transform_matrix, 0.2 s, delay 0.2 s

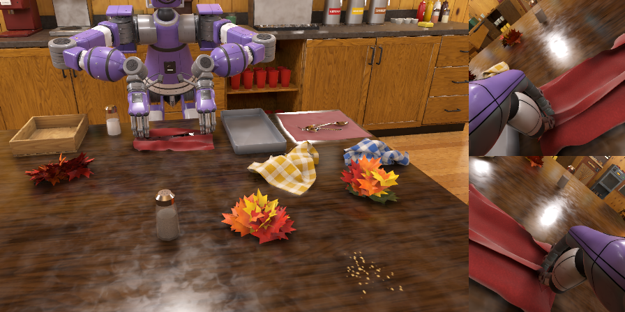R 584 -105 783, 0 0 -100, 100 0 0, 0, tips 16 44 122, 21 58 125, 4 57 124, -13 54 122. L 586 96 782, 0 0 -100, -100 0 0, 0, tips 16 -43 122, 21 -56 125, 4 -57 124, -12 -54 122. Base. Camera 1770 -12 1258, -88 16 -44, 18 98 0
right matrix: 0.002 1.000 0.004 0.584 1.000 -0.002 -0.004 -0.105 -0.004 0.004 -1.000 0.783; gripper: 0.000; thumb: 0.016 0.044 0.122; index: 0.021 0.058 0.125; middle: 0.004 0.057 0.124; ring: -0.013 0.054 0.122
left matrix: 0.003 -1.000 -0.004 0.586 -1.000 -0.003 0.004 0.096 -0.005 0.004 -1.000 0.782; gripper: 0.000; thumb: 0.016 -0.043 0.122; index: 0.021 -0.056 0.125; middle: 0.004 -0.057 0.124; ring: -0.012 -0.054 0.122
base: 0.000 0.000 0.000

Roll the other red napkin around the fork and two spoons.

right matrix: 0.003 1.000 0.006 0.586 1.000 -0.003 -0.004 -0.105 -0.004 0.006 -1.000 0.781; thumb: 0.017 0.058 0.116; index: 0.020 0.048 0.121; middle: 0.005 0.053 0.122; ring: -0.013 0.053 0.122
left matrix: 0.003 -1.000 -0.002 0.588 -1.000 -0.003 0.004 0.096 -0.004 0.002 -1.000 0.781; thumb: 0.017 -0.057 0.116; index: 0.020 -0.046 0.121; middle: 0.005 -0.054 0.123
